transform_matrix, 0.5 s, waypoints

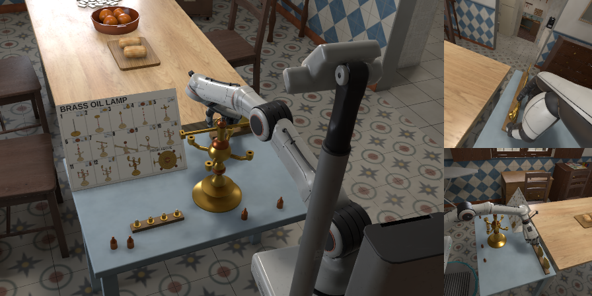R 877 80 826, 31 4 -95, 11 -99 0, 42, tips 21 22 176, 21 110 178, 9 62 105, -14 57 94, -31 56 85. Camera -686 578 1975, 75 -24 -62, -27 -96 5
matrix: 0.946 0.108 0.306 0.877 0.102 -0.994 0.037 0.080 0.308 -0.004 -0.951 0.826; gripper: 0.042; thumb: 0.021 0.022 0.176; index: 0.021 0.110 0.178; middle: 0.009 0.062 0.105; ring: -0.014 0.057 0.094; little: -0.031 0.056 0.085

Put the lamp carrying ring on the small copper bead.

matrix: 0.946 0.109 0.306 0.877 0.102 -0.994 0.037 0.081 0.309 -0.004 -0.951 0.827; gripper: 0.031; thumb: 0.021 0.027 0.176; index: 0.021 0.105 0.178; little: -0.030 0.056 0.085
